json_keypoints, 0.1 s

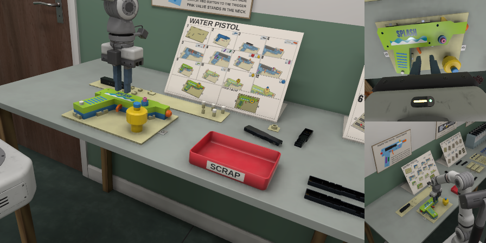R 455 -98 90, 0 -1 -100, 13 -99 1, 22. Base. Camera -129 -692 397, 75 49 -44, 57 -82 8
{"arm": {"points": [455.3, -96.9, 209.9, 452.8, -76.9, 89.8, 458.0, -118.4, 90.0]}, "base": [0.0, 0.0, 0.000]}

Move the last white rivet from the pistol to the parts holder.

{"arm": {"points": [417.5, -57.7, 212.6, 414.4, -37.1, 92.6, 419.7, -78.6, 92.6]}, "base": [0.1, 0.0, 0.000]}
